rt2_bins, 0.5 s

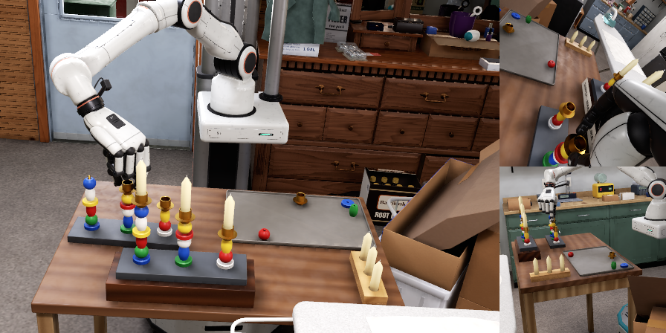R 641 -315 167, 0 2 -100, 51 86 2, 15, tips 19 40 176, 24 91 178, 10 63 99, -14 59 88, -31 58 79. Camera 1935 -219 874, -88 14 -45, 12 99 8

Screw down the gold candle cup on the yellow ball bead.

0 128 128 128 128 128 128 255 124 141 127 134 115 126 128 128 128 128 128 128 128 128 128
